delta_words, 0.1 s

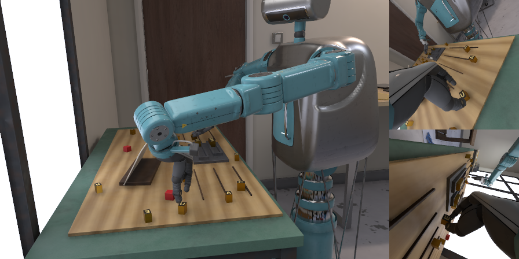R -12 353 1361, -82 57 -7, 8 0 -100, 4, tips 16 32 124, 17 58 125, 6 44 70. L -42 337 741, 0 100 0, -30 0 -95, 27, tips 15 -18 124, 15 -76 125, 6 -44 74. Base. Camera 401, -1 24 97, 100 4 0

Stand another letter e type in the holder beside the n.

R down 6 close 4t501510497i501489496m500500497 L open 1t500499500i500500500m500500500 B500500500
